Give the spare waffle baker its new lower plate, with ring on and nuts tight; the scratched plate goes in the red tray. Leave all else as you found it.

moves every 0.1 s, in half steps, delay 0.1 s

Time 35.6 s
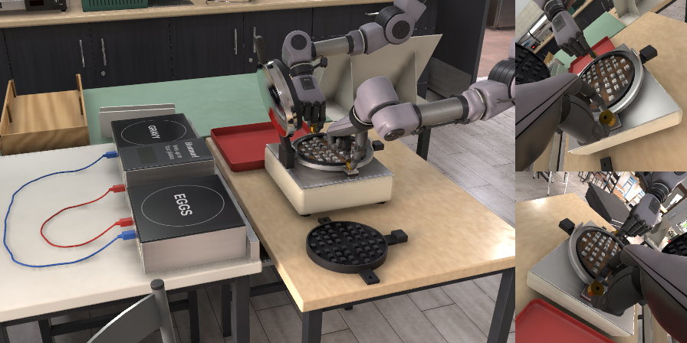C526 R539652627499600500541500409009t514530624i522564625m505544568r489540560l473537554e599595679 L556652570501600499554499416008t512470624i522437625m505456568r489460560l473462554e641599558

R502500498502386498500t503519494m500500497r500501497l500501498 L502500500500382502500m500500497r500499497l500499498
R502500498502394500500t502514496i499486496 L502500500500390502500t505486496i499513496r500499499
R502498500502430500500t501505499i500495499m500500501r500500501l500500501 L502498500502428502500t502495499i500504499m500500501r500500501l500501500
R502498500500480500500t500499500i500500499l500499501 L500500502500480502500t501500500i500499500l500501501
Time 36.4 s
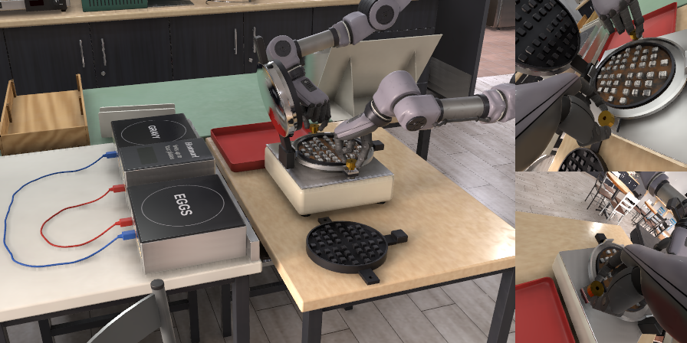C526 R539652626499600501574501433012t514528624i522566625m505544567r488541559l473537554e585584671 L556652570501600500584499446012t512473624i522436625m505456567r489460559l473462553e655604563

R497500505500616500500 L495500503502620500500t500500499
R499502504500614500500 L499500504502618498500
R502502502498616500500t501498500m500500503r500499503l500500503 L499498504500620498500
R501500504498616502500t501502500i500501501m500500507r500499507l500500506 L499496504500620500500t503500501i500500501m500500507r500500507l500500506
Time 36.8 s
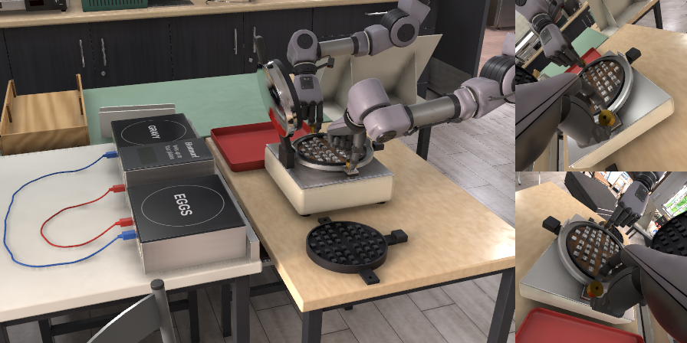C526 R538652627501600501501501400015t514526624i522568625m505544567r488541559l473537554e604598681 L556652571500600500514500401014t512474623i522434625m505456567r489460559l473462553e636597558

R501500504500614502500t502504500i500498501r500499507 L501498504500618498500t503497501i500503500
R502500502500608502500t501505500i500497501 L502498502500612498500i500504500m500500506
R500500502500570502500i499495500 L502496502498572498500t501499501i500501500
R500500500500520502500t501503499i500497499 L502498500498520498500t500494498i499507498m500500499r500500499
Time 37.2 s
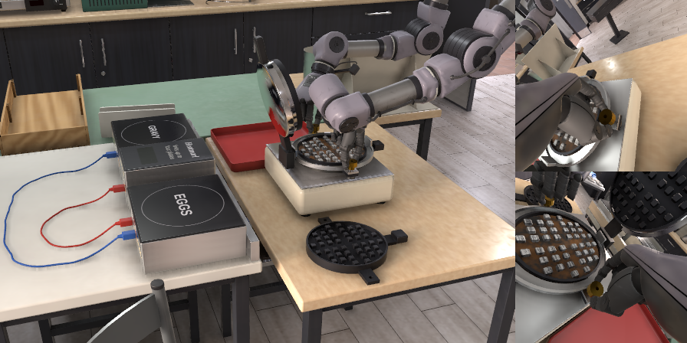C526 R538652628501600500431500427012t514528625i522566626m505544574r489540566l473537559e623605683 L556652572499600501439501421012t515472624i522435626m505457574r489460566l473462559e614583559

R501500496500458502500t502510497i499491497m500500498r500500498l500501498 L500502498498456498500t501487496i499515495m500500497r500500497l500500497
R501500496500414500500t503517495i499485494m500500497r500500497l500500497 L499500496498410500500
R499500496500392500500t503520494i499483494 L499500496498388500500t503486496i499514495m500500497r500500497
R499500496500386500500t502520494i499483494m500500497r500500497l500500498 L499500496500382500500t504484495i499516494m500500497r500500497l500500498
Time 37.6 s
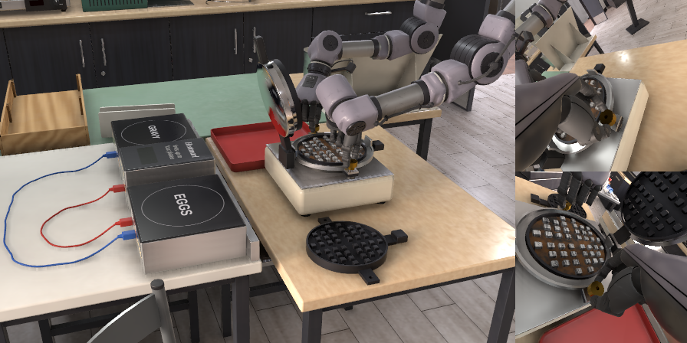C526 R539652627500600500461500408009t515530624i522564625m505544572r489540564l473538557e619604684 L556652572500600499472500404009t513471624i522437625m505457571r489460563l473462557e618586558

R501500496500386500500m500500497r500500497l500500498 L501500496502382500500t505482495i499517494m500500497l500500498
R501500496500382498500m500500497l500500498 L503500496500378502500m500500497r500500497l500500498
R501498496500384498500m500500497r500500497l500500498 L503498496500378502500m500500497r500499497l500500498
R502496498500384498500 L504496499500380502500m500500497l500499498
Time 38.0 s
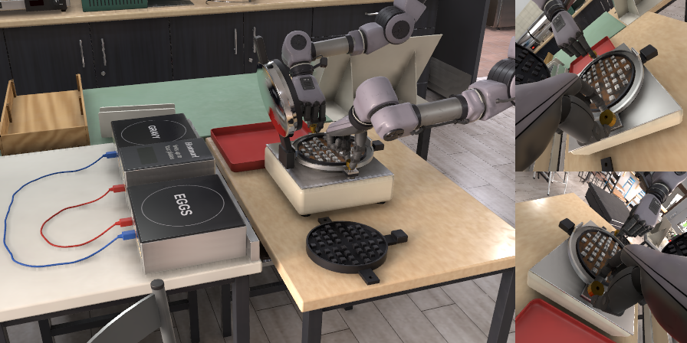C526 R539652627500600500541500409009t514530624i522564625m505544568r489540561l473537555e599595679 L556652570501600499553499415009t512471624i522438625m505456568r489460560l473462555e640599558

R502496498500384500500i499483494m500500497r500501497l500501498 L504496501502380502500
R502494498502392500500 L504494503502388502500t507483495i499516494m500500497r500499498l500499498
R502494500502430498500m500500497r500501498l500501498 L502494502502428502500t507484495i499514494m500499498
R502494500502472498500 Lt508485496i499513495m500499498l500499498
